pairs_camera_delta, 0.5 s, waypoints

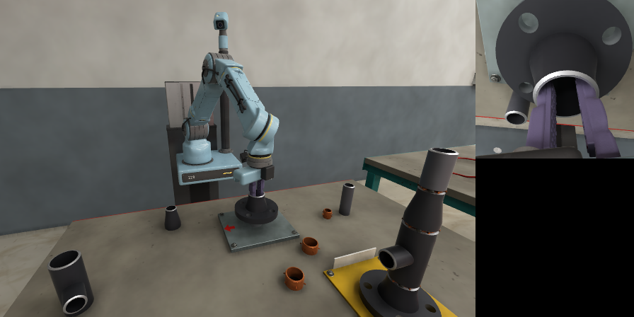R 61 101 619, 1 95 31, -79 20 -58, 17. Base. Camera 406, 0 -95 -32

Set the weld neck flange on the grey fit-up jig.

position x=+2 y=+8 z=+6 rotation rx=-0.1 ry=+0.2 rz=+0.2 grip=+11 | base forward=+0 left=+0 turn_left=+0.0
